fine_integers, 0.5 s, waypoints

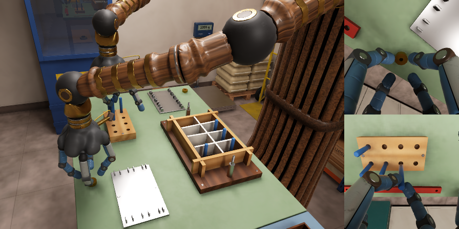R 726 -134 997, 0 0 -100, 71 71 0, 6, tips 0 -13 178, 126 0 172, 0 13 179, -125 0 172. L 843 125 906, -1 0 -100, -99 13 1, 41, tips 0 30 179, 31 0 179, 0 -31 179, -31 0 179. Base. Camera 829 722 1475, -32 -78 -53, -94 35 5
72580,-13414,99675,12042,28988,32,583,0,-1261,17844,12588,6,17234,8,1282,17891,-12505,-20,17225,84311,12546,90587,20730,-23544,-127,4137,0,3045,17911,3070,1,17898,4,-3053,17880,-3078,15,17871,0,0,0

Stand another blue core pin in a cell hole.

62387,-10157,103841,11938,29089,-27,0,0,1359,15985,11561,6,17647,9,-2536,14827,-11557,-21,17715,84298,12615,90601,20644,-23653,-135,4127,0,3043,17915,3149,2,17925,5,-3056,17928,-3114,16,17900,32,-34,1
